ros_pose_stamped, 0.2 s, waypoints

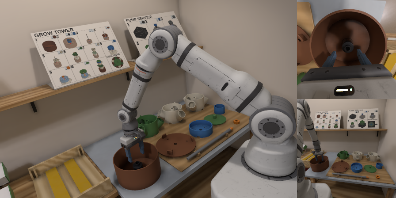R 586 148 105, 0 0 -100, 0 100 0, 67. Camera -108 612 698, 71 -61 -36, -69 -71 -16
pose: {position: {x: 0.5863, y: 0.1483, z: 0.1052}, orientation: {x: 0.002, y: 1.000, z: 0.000, w: 0.002}}
gripper: {position: 0.0671}

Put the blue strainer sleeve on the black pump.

pose: {position: {x: 0.5850, y: 0.1172, z: 0.1450}, orientation: {x: 0.015, y: 1.000, z: -0.004, w: 0.003}}
gripper: {position: 0.0921}
